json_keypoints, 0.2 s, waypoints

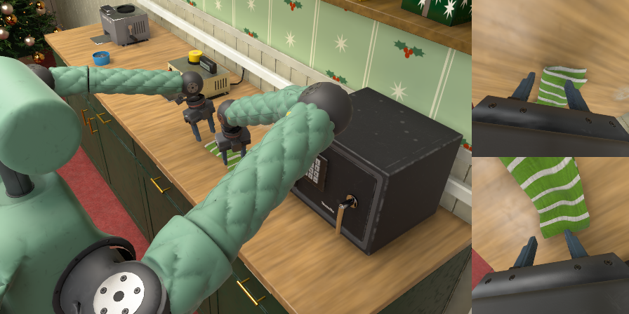R 801 200 58, 15 9 -98, 87 -49 9, 55. L 844 382 61, 8 -19 -98, 99 -10 11, 59. Camera -107 -620 983, 60 53 -60, 66 -75 -1
{"right": {"points": [783.0, 190.0, 176.6, 768.8, 218.8, 55.1, 833.3, 182.1, 61.7]}, "left": {"points": [834.1, 405.6, 177.9, 883.3, 378.5, 64.7, 805.3, 386.3, 56.4]}}

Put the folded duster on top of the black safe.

{"right": {"points": [778.1, 194.3, 169.8, 763.0, 218.9, 47.5, 831.2, 190.6, 56.0]}, "left": {"points": [828.8, 389.5, 169.6, 876.7, 365.3, 56.1, 803.8, 374.1, 47.5]}}
